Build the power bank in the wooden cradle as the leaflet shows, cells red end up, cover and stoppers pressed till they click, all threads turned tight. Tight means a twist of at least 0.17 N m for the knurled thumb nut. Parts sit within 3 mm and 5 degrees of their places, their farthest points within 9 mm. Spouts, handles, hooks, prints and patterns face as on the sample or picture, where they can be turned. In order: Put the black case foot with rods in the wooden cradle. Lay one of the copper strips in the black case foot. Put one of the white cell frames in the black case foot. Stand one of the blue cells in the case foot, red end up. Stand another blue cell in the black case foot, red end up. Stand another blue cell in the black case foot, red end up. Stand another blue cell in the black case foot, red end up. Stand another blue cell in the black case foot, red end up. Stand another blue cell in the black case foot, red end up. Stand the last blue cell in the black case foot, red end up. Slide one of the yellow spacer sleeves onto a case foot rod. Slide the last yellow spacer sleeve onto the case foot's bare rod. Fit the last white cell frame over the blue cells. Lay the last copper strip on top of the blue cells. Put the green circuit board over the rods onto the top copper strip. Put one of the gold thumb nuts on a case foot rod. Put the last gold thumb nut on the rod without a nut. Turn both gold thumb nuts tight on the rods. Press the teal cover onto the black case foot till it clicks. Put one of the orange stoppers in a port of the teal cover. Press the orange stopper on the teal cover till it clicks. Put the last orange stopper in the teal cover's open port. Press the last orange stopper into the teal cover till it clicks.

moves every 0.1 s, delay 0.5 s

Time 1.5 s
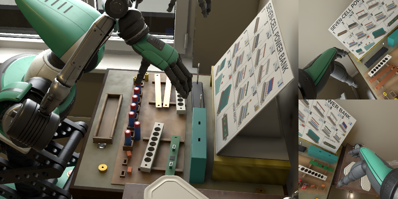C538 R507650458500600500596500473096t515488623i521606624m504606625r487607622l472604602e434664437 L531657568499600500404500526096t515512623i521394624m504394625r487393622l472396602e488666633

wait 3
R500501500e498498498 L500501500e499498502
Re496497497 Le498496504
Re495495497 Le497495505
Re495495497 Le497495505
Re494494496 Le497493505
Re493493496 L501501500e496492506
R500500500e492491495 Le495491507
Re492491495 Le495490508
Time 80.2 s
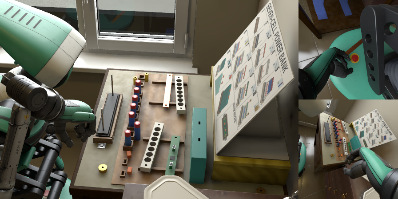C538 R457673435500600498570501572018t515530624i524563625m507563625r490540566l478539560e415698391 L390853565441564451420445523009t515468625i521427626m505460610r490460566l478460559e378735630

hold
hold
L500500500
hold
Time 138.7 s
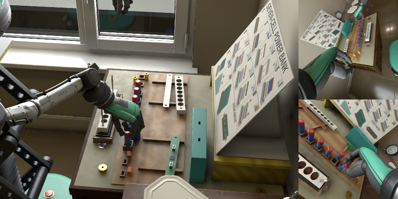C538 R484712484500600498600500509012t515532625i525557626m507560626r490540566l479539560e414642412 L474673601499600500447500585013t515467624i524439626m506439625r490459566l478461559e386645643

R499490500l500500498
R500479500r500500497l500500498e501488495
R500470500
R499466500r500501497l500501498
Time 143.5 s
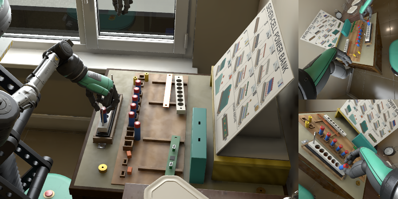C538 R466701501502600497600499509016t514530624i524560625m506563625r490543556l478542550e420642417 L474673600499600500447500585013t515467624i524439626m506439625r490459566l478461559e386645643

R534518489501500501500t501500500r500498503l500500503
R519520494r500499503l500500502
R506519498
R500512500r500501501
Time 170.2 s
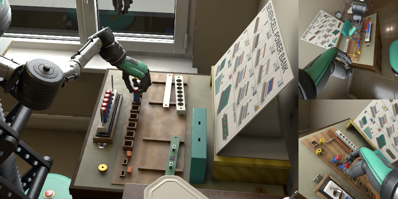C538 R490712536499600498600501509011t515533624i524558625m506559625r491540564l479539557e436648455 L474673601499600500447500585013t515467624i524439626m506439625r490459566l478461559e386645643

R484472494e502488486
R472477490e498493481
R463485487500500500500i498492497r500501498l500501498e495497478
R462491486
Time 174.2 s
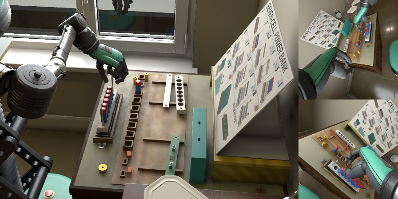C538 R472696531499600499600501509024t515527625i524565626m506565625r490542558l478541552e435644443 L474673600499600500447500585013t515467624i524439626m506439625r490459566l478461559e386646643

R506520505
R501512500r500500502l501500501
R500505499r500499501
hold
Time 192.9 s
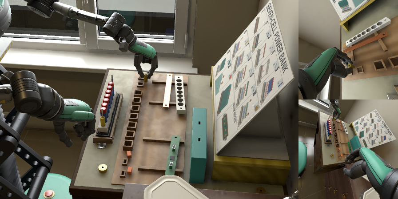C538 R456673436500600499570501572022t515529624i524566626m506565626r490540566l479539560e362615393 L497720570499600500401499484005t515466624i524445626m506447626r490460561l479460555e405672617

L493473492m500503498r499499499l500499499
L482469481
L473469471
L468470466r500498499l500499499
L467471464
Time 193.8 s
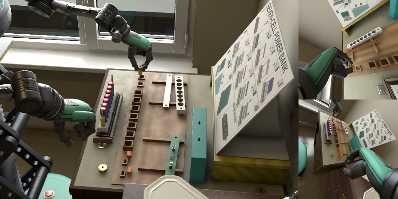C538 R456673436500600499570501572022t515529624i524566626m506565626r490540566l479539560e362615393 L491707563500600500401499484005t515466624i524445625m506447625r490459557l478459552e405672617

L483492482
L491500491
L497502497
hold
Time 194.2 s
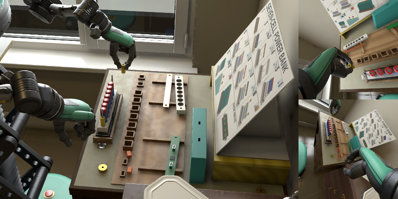C538 R456673436500600499570501572022t515529624i524566626m506565626r490540566l479539560e362615393 L477695548500600500401500484005t515466624i524445625m506447625r490457556l478458551e408675611

hold
hold
L501501500
L502502501500501499500
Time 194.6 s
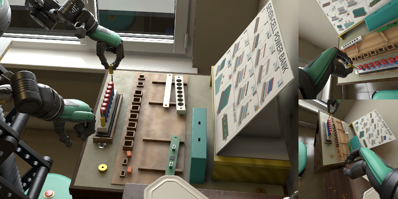C538 R456673435500600499570501572022t515529624i524566626m506565626r490540566l479539560e362615393 L470691540500600500401500484005t515466624i524445625m506447625r490457556l478458551e410678605

L502503502
L501503501500500499500
L500503500
L500504500
L500503500
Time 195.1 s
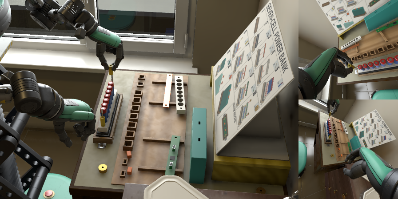C538 R456673436500600499570501572022t515529624i524566626m506565626r490540566l479539560e362615393 L470691539499600500401499484005t515466624i524445625m506447625r490457556l478458551e410678605

hold
hold
L500511500
L500523500499500500500
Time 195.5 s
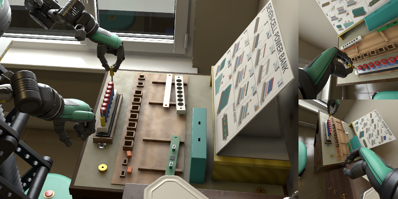C538 R456673436500600499570501572022t515529624i524566626m506565626r490540566l479539560e362615393 L470693540501600500401501484005t515466624i524445625m506447625r490457556l478458551e409678605

L499529500
L499529501
L500524501t502491497m500503499
L500516500
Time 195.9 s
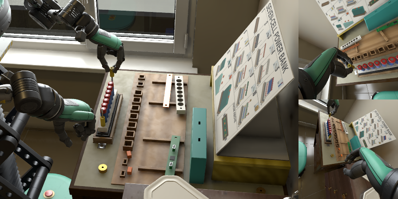C538 R456673436500600499570501572022t515529624i524566626m506565626r490540566l479539560e362615393 L470693540501600500401501484005t515466624i524445625m506447625r490457556l478458551e408678606

hold
L500502500
hold
hold
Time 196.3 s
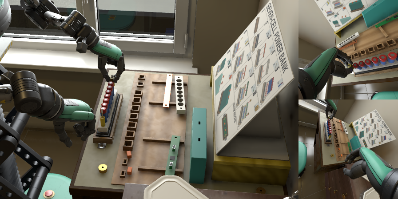C538 R456673436500600499570501572022t515529624i524566626m506565626r490540566l479539560e362615393 L470704540500600499401500484005t515466624i524445625m506447625r490457556l478458551e404679608

L500499500t501494498i499504498m500502499
Lt500498500i500501500m500501500
L500498500t500501500i500499500m500499500
L500496500t500501500i500499500
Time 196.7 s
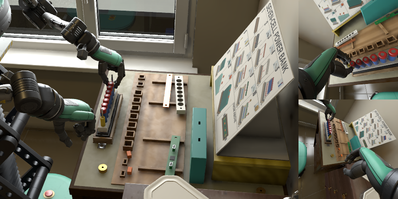C538 R456673436500600499570501572022t515529624i524566626m506565626r490540566l479539560e362615393 L470709540501600499401500484005t516465624i524445626m507446626r490457556l478458551e402679608

L500487500t500502500i500498500m500498500
L500476500t500502500i500497500m500497500e510498499
L501466500t500505500i500492500m500492500r500501501l500501501e515497497
L505464501t500510500i499488500m500486500r500501502
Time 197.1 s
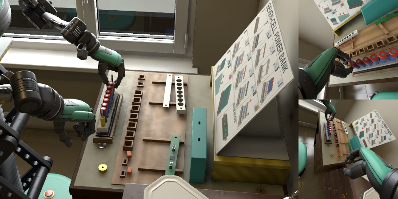C538 R456673436500600499570501572022t515529624i524566626m506565626r490540566l479539560e362615393 L470708540501600499401500484006t516466624i525444626m507446626r490457556l478458551e402679608

L519474501500502500500t500515500i499485500m500482500r500502506l501502505
L535488502500504500500t500514500i499487500m500485500r500501504l501501503
L546505503500504501500t500508500r500503504l501502506
L551518504501504501500t500502500r500502503
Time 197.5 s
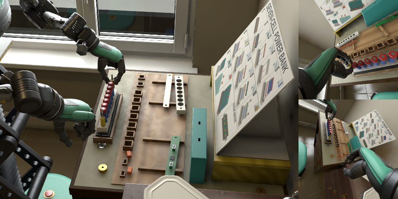C538 R456673436500600499570501572022t515529624i524566626m506565626r490540566l479539560e362615393 L470703540501600499401500484010t516468624i525442626m507444626r490457556l478458551e404679608

L553524505500505500500r500501503l500501504
L552525504500505499500r500500502
L552525504500505499500r500500502
L551525504500505500500r500499502e521491488
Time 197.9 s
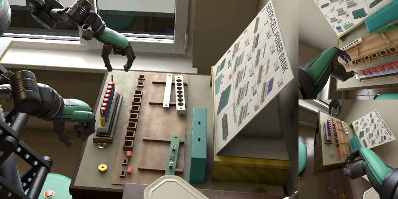C538 R456673436500600499570501572022t515529624i524566626m506565626r490540566l479539560e362615393 L478693540501600499401501487040t515482624i524427626m507426626r490459560l478460554e412677605

L550524504500504499500e522489487
L546522504500503499500
L535518503500503499500
L524512502500502499500
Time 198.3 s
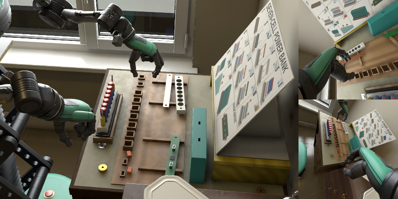C538 R456673436500600499570501572022t515529624i524566626m506565626r490540566l479539560e362615393 L500701542499600500400499493045t515484624i524423626m507423626r490461564l478461559e419675601

L512506501500501499500
L504502500
hold
L500500501
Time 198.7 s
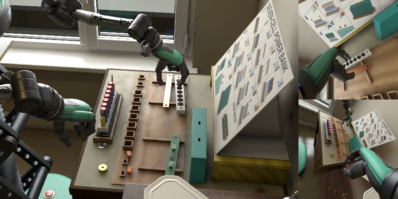C538 R456673436500600499570501572022t515529624i524566626m506565626r490540566l479539560e362615393 L520711544498600500400498499045t515484624i524423626m507423626r490460566l478461559e429670595

hold
hold
L500506500t500495500i500506500m500506500
L500512500
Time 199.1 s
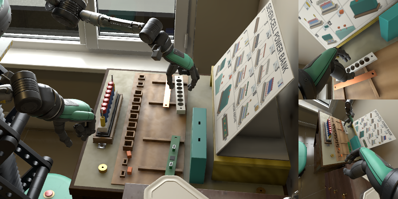C538 R456673436500600499570501572022t515529624i524566626m506565626r490540566l479539560e362615393 L527714545499600500400499502045t515484624i524423626m507423626r490460566l478461559e432669592

L499514500t500495500i500506500m500506500
L499512500t499496500i500506500m500506500
L500509500t499496500i500506500m500506500
L500506500t500496500i500506500m500506500
L500503500t500495500i500506500m500506500
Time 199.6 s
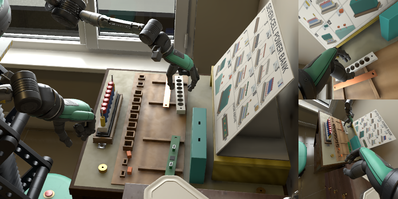C538 R456673436500600499570501572022t515529624i524566626m506565626r490540566l479539560e362615393 L527716545499600500400499502041t515482625i524426626m507426626r490460566l478461559e432669592

Lt500495500i500506500m500506500
Lt500496499i500502499m500502499
Lt501491497i499504498m499504497r500500498l501499499
Lt501485496i499506498m499506497r500500497l501499497
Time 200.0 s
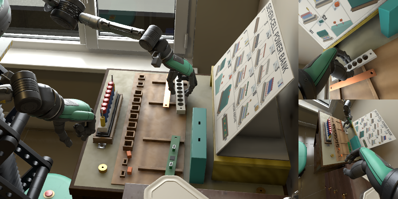C538 R456673436500600499570501572022t515529624i524566626m506565626r490540566l479539560e362615393 L527721545499600500400499501028t515477625i524433626m507433626r490460566l478461559e431670591

Lt502484496i499507498m499507497
L500498500r500500497
L499489499r500500497l500500498
L496479498l500500498
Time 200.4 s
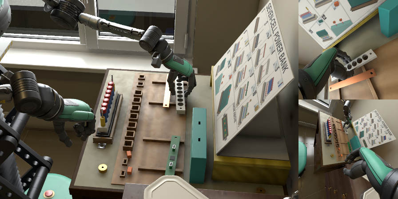C538 R456673436500600499570501572022t515529624i524566626m506565626r490540566l479539560e362615393 L527721545499600500400499502025t515476625i524436626m507436626r490460566l478461559e431670591

L482475492500501500500t501485497r500500497l500500498
L467476486l500499498
L458478482500502500500i499508498r500499497l500499498
L454481480500502500500
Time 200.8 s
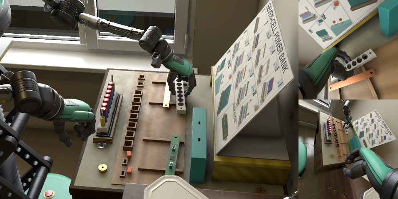C538 R456673436500600499570501572022t515529624i524566626m506565626r490540566l479539560e362615393 L527720545499600500400499502023t515475624i524436626m506436625r490460562l479460556e431670591

L453483479500502501500r500499498l500499498
L453483479500502501500e488506505
L453482479500503501500e490505504
L452482479r499499499e490506500
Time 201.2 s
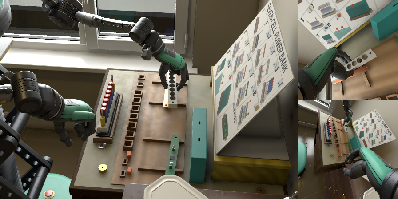C538 R456673436500600499570501572022t515529624i524566626m506565626r490540566l479539560e362615393 L515710540500600500400500503023t515474625i524436626m506436625r490460559l479459553e426672595

L452482479500502501500e491507496
L453483479500502501500
L456484480500502500500
L460486482501502500500
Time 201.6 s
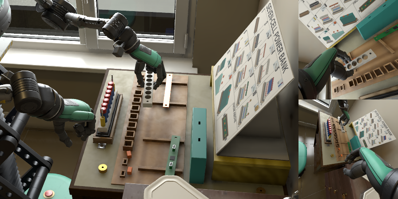C538 R456673436500600499570501572022t515529624i524566626m506565626r490540566l479539560e362615393 L498703532500600500400500506023t515475625i524436626m506436625r490459557l478458552e421675597

L471494487
L483502492500501501500
L493504496t501485496r500499499
hold
